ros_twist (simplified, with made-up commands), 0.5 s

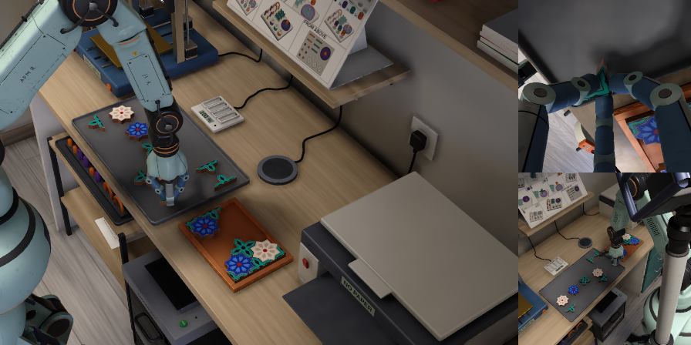R 368 -71 47, 0 0 -100, 57 -82 0, 11, tips 0 -14 146, 12 6 147, -11 6 147. Base. Camera -239 -1265 1372, 43 59 -68, 82 -57 3

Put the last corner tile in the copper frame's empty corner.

twist: {linear: {x: 0.067, y: -0.047, z: 0.030}, angular: {x: -0.01, y: -0.01, z: 0.95}}
gripper: {position: 0.000}
thumb: {thumb_x: 0.000, thumb_y: 0.000, thumb_z: 0.000}
index: {index_x: 0.000, index_y: 0.000, index_z: 0.000}
middle: {middle_x: 0.000, middle_y: 0.000, middle_z: 0.000}
cmd_vel: {linear: {x: 0.000, y: 0.000}, angular: {z: 0.000}}
